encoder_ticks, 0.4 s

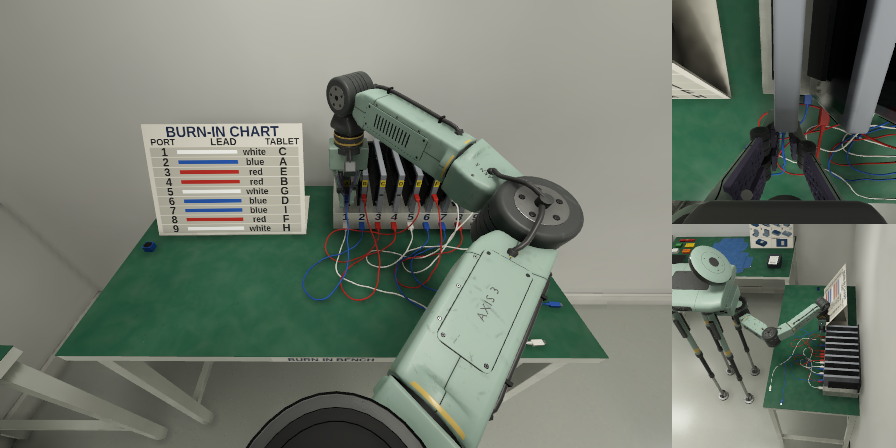R joints 48 102 -80 88 102 -100 41, 772 -26 940, 0 0 -100, 1 -100 0, 11. Torso joints 618. Base. Head 0 43. Camera 238 0 1353, 73 0 -69, 0 -100 0
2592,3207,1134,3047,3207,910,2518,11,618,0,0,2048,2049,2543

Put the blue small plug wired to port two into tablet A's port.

2576,3205,1130,3017,3197,912,2503,0,618,0,0,2048,2049,2543
